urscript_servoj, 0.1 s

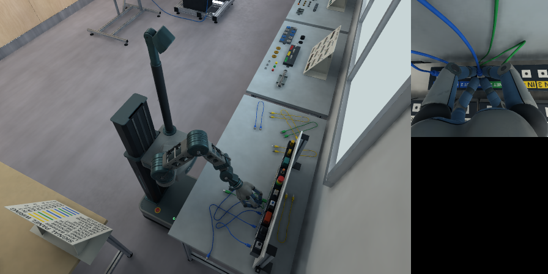R joints 72 -102 37 120 29 -20 -10, 617 -38 76, 78 -7 -62, 50 67 56, 14, tips 0 -20 157, 20 0 158, 0 13 154, -13 0 155. Torso joints 581. Base. Camera 589 -611 1385, -27 53 -81, 90 44 -1
servoj([1.2510, -1.7878, 0.6531, 2.0894, 0.5098, -0.3543, -0.1751])
rq_move(232)
set_thumb([0.000, -0.020, 0.157])
set_index([0.020, 0.000, 0.158])
set_middle([0.000, 0.013, 0.154])
set_ring([-0.013, 0.000, 0.155])
set_torso([0.581])
set_base([0.000, 0.000, 0.0000])

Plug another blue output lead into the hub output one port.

servoj([1.2441, -1.7677, 0.6554, 2.0784, 0.4902, -0.3439, -0.1944])
rq_move(254)
set_thumb([0.000, -0.014, 0.155])
set_index([0.010, 0.000, 0.153])
set_middle([0.000, 0.011, 0.153])
set_ring([-0.011, 0.000, 0.154])
set_base([0.000, 0.000, 0.0005])
